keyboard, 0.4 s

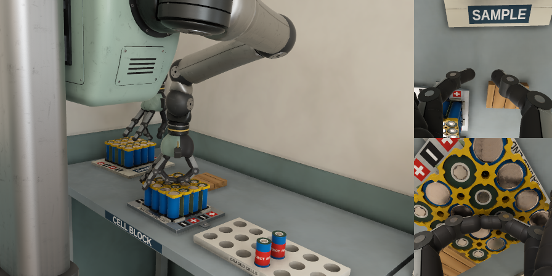R -66 429 1147, -1 100 0, -99 -1 -14, 0, tips 0 -10 126, 23 86 142, 0 3 127, -23 93 137. L -159 359 1418, 0 100 0, 71 0 70, 20, tips 0 20 145, 23 -102 129, 0 -18 146, -23 -98 133. Base. Camera 511, 1 25 97, 100 -5 0

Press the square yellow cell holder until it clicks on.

R> r1 z6 thumb 0 -5 4 index 0 14 -9 middle 0 10 5 ring 0 15 -12
